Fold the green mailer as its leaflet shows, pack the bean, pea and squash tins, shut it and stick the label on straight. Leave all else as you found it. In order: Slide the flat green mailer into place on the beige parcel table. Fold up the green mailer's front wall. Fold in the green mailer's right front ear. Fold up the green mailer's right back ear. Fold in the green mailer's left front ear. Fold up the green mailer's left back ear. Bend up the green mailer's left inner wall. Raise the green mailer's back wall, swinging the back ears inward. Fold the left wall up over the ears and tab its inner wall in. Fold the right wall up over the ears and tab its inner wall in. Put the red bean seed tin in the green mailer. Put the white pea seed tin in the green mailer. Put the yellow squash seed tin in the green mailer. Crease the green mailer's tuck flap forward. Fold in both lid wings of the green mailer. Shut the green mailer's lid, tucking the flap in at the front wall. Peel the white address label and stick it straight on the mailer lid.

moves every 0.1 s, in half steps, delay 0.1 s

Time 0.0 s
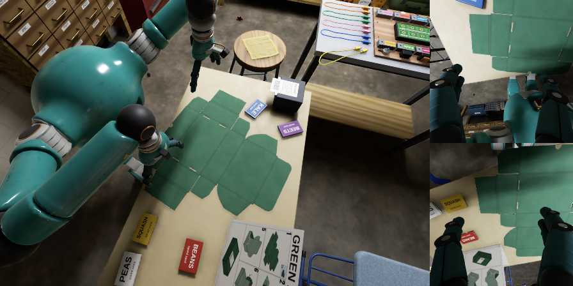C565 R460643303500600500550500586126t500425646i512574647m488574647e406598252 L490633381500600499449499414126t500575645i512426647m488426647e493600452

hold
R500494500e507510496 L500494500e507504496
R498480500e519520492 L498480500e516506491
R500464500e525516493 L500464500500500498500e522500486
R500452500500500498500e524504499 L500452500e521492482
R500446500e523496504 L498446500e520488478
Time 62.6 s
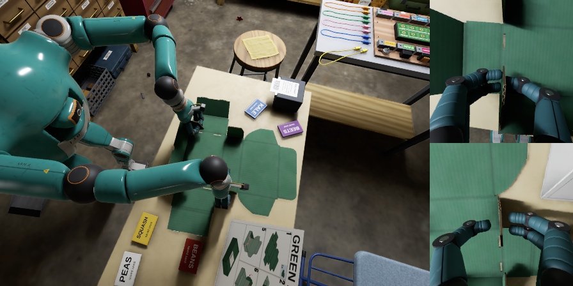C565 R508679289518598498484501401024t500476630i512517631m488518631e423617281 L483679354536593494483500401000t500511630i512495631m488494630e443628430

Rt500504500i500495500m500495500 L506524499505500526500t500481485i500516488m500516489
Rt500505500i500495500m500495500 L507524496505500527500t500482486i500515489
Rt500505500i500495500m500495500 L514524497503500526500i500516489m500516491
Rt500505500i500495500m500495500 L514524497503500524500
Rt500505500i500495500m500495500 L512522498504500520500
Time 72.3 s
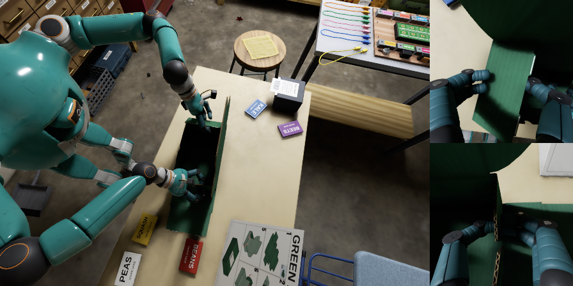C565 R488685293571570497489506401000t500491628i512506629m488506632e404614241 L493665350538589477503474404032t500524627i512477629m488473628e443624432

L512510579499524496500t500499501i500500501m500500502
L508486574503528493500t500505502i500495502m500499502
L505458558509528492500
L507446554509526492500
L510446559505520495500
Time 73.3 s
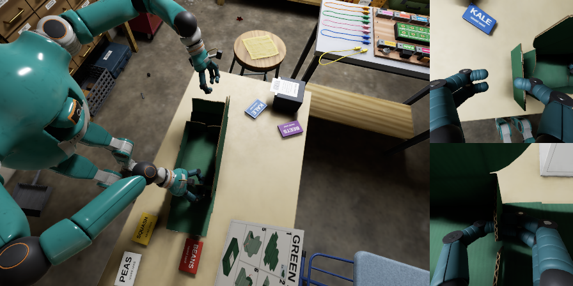C565 R488685294571570497489506401000t500491628i512506629m488506632e404614241 L497655386536587467472476407039t500528629i512472631m488472631e428617460

L505502505
hold
hold
L500516500498500502500
L500534498496500503500
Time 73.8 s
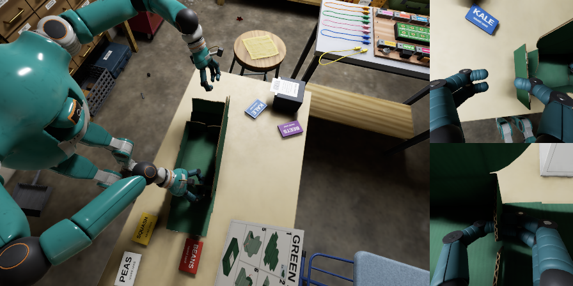C565 R488685294571570497489506401000t500491628i512506629m488506632e404614241 L498656386536587466472475407039t500528629i512472631m488472631e427618461

L501558496490504502500
L501570494486506503500
L501562494488506502500
L502542491490504502500
L500522480492504502500
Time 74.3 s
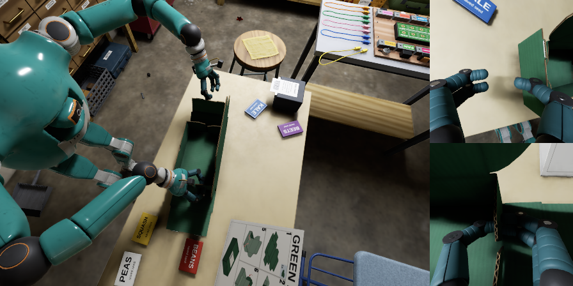C565 R488685294571570497489506401000t500491628i512506629m488506632e404614241 L497670385533584456469466411039t500528629i512472631m488472631e426625463

L497508466492504502500
L493498444490504502500e517506480
L490492427490504502500
L488492419490506502500
L490494420492504502500t500501501
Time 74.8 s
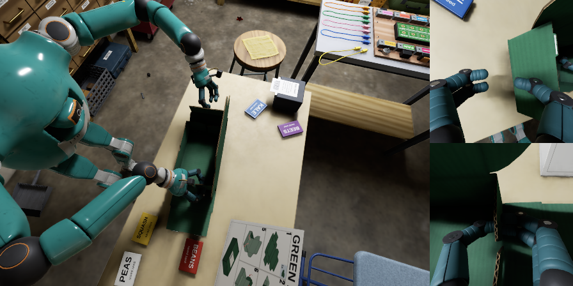C565 R488685294571570497489506401000t500491628i512506629m488506632e405614241 L495669369530580448465458416039t500528629i512472631m488472631e430628457

L490502427494502501500
L491510434498500500500
L491516443508496498500
L492516449520492496500
L492518461528488497500
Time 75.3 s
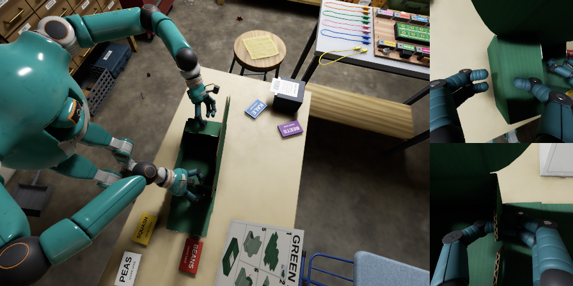C565 R488685294571570497489506401000t500491628i512506630m488506632e405614241 L492670353531582452467462414038t500527628i512472631m488472631e437630446

L495516473534484495500t500503502
L501514484535482493500
L506514489537482491500
L511516494537482491500
L515520493535482491500
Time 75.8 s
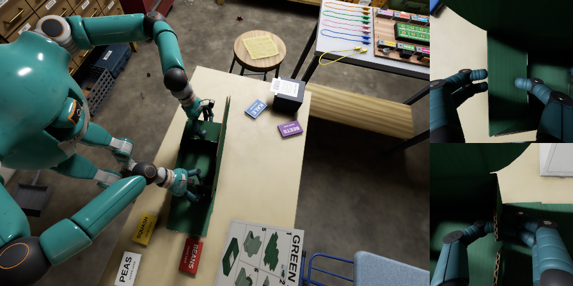C565 R488685294571570497489506401000t500491628i512506630m488506632e405614241 L492674349541590484480492402041t500530630i512472631m488472631e444626429

L521524494535482489500i500501500
L525526493533482489500t500500501
L527528495528486488500
L526530495520488490500t500499501
L520530498511494492500
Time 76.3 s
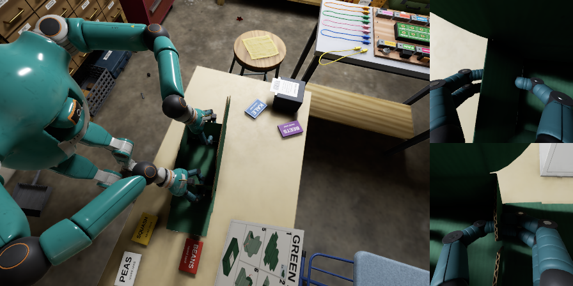C565 R488685294571570497489506401000t500491628i512506630m488506632e405614241 L497680348550585514494519402042t500530630i512471631m488471631e447626411

L516528499t500499500i500502500m500501500
L510522500t500499500
hold
Lt500499500
hold
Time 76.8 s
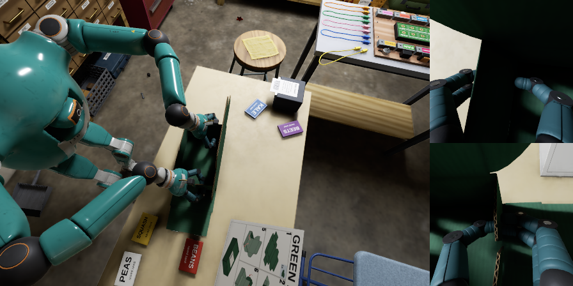C565 R488685294571570497489506401000t500491628i512506630m488506632e405614241 L499683348552584515495521402040t500529630i512472631m488472631e446628410

L502504502498500500500m500504500
R502516500 L505504503494504499500m500505500
R502512500 L505504505490506500500m500505500
R504506499 L504504507489506498500t500492497i500506498m500505498
R504502499 L504504507487508498500t500483492i500513495m500510495
R504502499 L504504507487508498500t500477488i500517492m500515492
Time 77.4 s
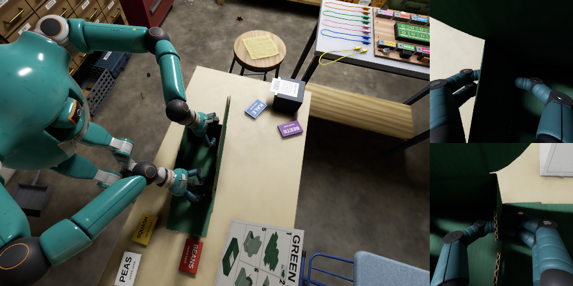C565 R488685293571571497490506401000t500491628i512506630m488506632e404613241 L499684348553585507491514401034t500527629i512476630m488477630e446629416

L504504507487508498500t500482491
R502502500502500502500i500482489m500482486 L501504506487508498500t500484493i500514494m500514495
L501504506490508500500i500514495m500514496
L501506506490508500500t500484493i500514495m500514496
L504508507487508498500t500483491i500515494m500514495
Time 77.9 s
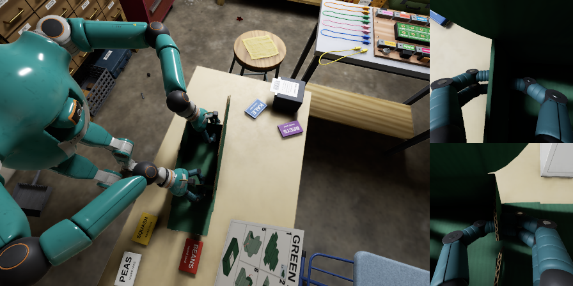C565 R488685293571571497490506401000t500490628i512505630m488506632e404613241 L500684350554584493484502401019t500519628i512483628m488483628e444630425

L504508507487506498500t500481489i500515494m500514495
L504510507490506500500
Lt500479487i500514494m500514495
hold
hold
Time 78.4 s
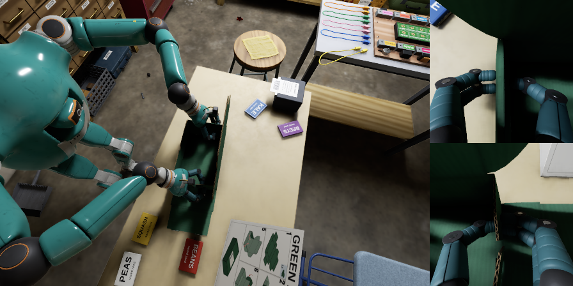C565 R488685293571571497490506401000t500490628i512505630m488506632e404613241 L500683350554582482479493403016t500519630i512486628m488486628e443631431

hold
L505520503502498500500t500481486i500512494m500512496
L505530503504496499500t500484489i500510496m500509498
R502502500 L503542504508496498500t500487492i500507498m500506500
L503552504508494500500t500490495i500505499m500506499
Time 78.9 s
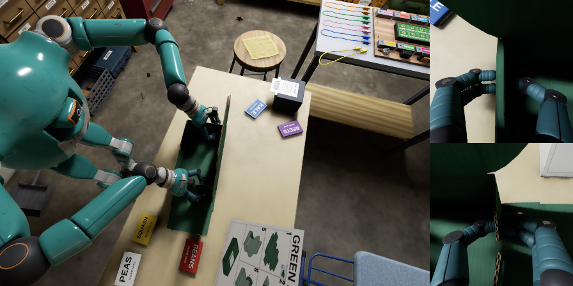C565 R488685293571571497490506401000t500490628i512505630m488506632e405613241 L500684350556581484480495402016t500518628i512485628m488485629e443632430

L503560505509494502500t500492496i500505499m500505499
L502562508509496504500t500493498i500505499m500505498
L502558508t500493499i500504500m500505499
Lt500494499
L502544508m500504500
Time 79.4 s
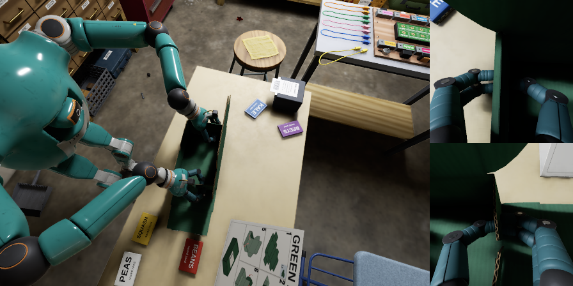C565 R488685293571571497490506401000t500490628i512505631m488506632e405614241 L500686350555583488482498402018t500519628i512484629m488484629e444632427

L502532508i500503500
L502520508
L501512506t500494498
L503512505m500503499
L503512505
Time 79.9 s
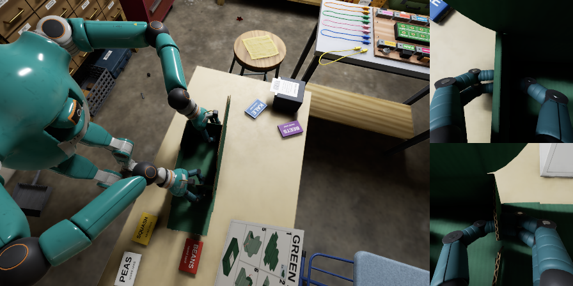C565 R488685293571571497490506401000t500490628i512505631m488506632e404613241 L500686350554583489482498402019t500520629i512484629m488484630e444632427

hold
hold
R502500500501500506500 L503510505t500497499i500501500m500501500
R504498499502500510500 L503508505504498497500t500500499i500501500m500501500
R504498499502500510500 L503506505509494496500t500501500i500499500m500498500
R502496500504500509500 L503502505516490497500t500502500i500498500
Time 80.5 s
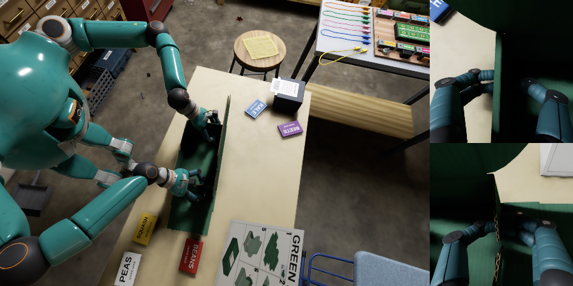C565 R488685293568574497490506401000t500490628i512505631m488506633e405612241 L500686350555583490483500401020t500522630i512484630m488484630e444632426

L503500505518486497500m500498500
R502498498 L501498506518486497500i500498500
Ri500483487m500482486 L501498504511492496500m500499500
hold
Lt500497499
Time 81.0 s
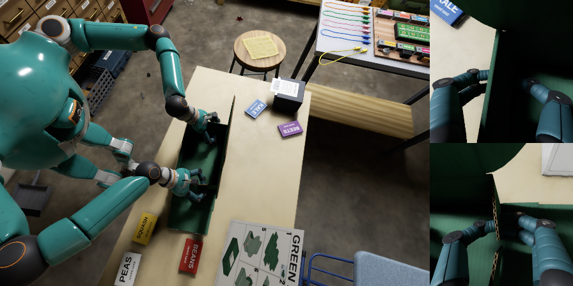C565 R488684293566576498490507401000t500490629i512504631m488506632e405611242 L500685351558582505492512401026t500525630i512482630m488482630e445631420

hold
Lt500496499i500503501m500503501
L502506500499500496500i500504501m500504501e500496500
L504508497498502492500i500504500m500504500
L504508499496502491500t500498500i500505500m500502500
L502510502493504493500t500494498i500503498m500503498
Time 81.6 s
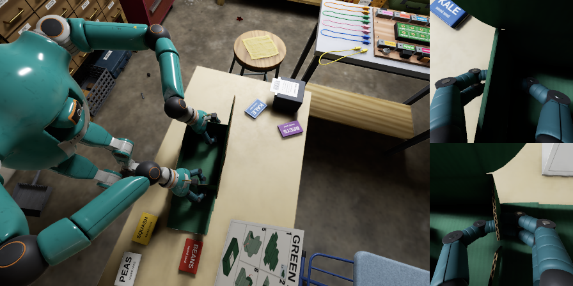C565 R488684293565576498490507401000t500490629i512505631m488506633e405611242 L501685351561579504491511401022t500523630i512484631m488484631e445630421

L502508502491506498500t500486494i500509495m500510495
L502506502488510502500t500479488i500514491m500515491
L501504504486512503500t500479487i500515491m500516491
L499504504482514503500t500481488i500518490m500519490
L498504502481518506500t500484490
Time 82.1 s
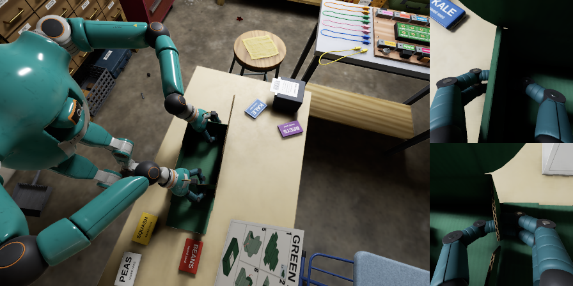C565 R488684294566575499490507401000t500490628i512504631m488506633e405611241 L502686351562578494487503401013t500515628i512485630m488484630e444631426

L496504503479520506500m500521489
L496504501477522509500t500486489i500520489m500522488
R507510493500504502500 L496504501477522509500i500521488m500523487
Li500522487
Lt500488490m500523485
